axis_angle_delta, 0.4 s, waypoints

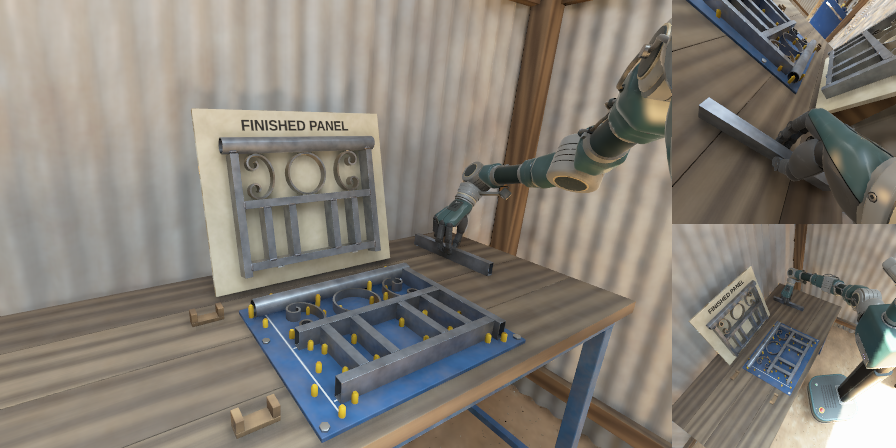R 346 -614 32, 0 0 -100, 55 84 0, 15, tips 15 30 125, 24 60 127, 6 61 126, -10 40 66, -21 39 60. Base. Camera 265 415 400, 37 -88 -30, -92 -40 3

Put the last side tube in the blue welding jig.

position: 0.0 0.0 0.0; gripper: 0.0; thumb: 0.2 1.9 -0.7; index: -0.2 -1.2 -0.4; middle: 0.0 -0.8 -0.4; ring: 0.0 0.0 -0.3; little: 0.0 0.0 -0.2
base: 0.0 0.0 0.0
